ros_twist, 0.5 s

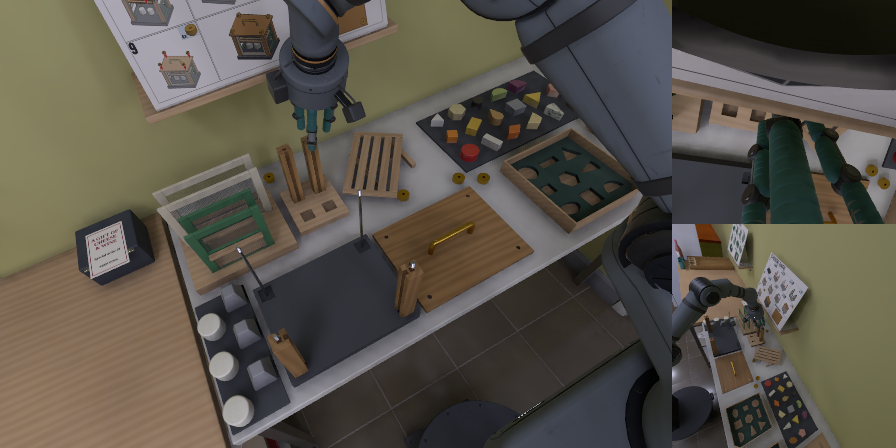R 710 100 200, 33 0 -94, 81 -51 29, 42. Base. Camera 192 273 670, 53 -19 -82, -46 -89 -9

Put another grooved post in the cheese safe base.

twist: {linear: {x: 0.023, y: -0.003, z: -0.062}, angular: {x: -0.01, y: -0.02, z: 0.00}}
gripper: {position: 0.054}
cmd_vel: {linear: {x: 0.000, y: 0.000}, angular: {z: 0.000}}
